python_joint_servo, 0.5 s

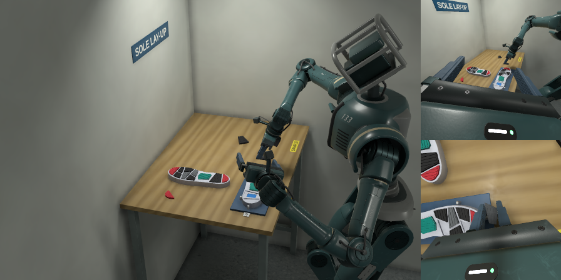R joints 94 69 -119 133 -133 69 88, 393 -281 74, 41 -10 -91, -21 -98 1, 25. L joints 23 45 5 109 -55 75 -66, 427 206 341, 18 -98 -7, -94 -15 -31, 110. Torso joints 412. Base. Camera 484 1578 1179, 6 -87 -49, -100 -5 -4
right.servo_j([1.640, 1.199, -2.073, 2.319, -2.319, 1.199, 1.535])
right.gripper.move(0.025)
left.servo_j([0.400, 0.794, 0.082, 1.907, -0.965, 1.301, -1.144])
left.gripper.move(0.110)
torso.move(0.412)
base.move(0.000, 0.000, 0.000)

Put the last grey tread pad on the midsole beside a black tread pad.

right.servo_j([1.607, 0.768, -2.008, 2.249, -2.258, 1.331, 1.812])
right.gripper.move(0.021)
left.servo_j([0.404, 0.795, 0.082, 1.907, -0.964, 1.301, -1.141])
torso.move(0.410)
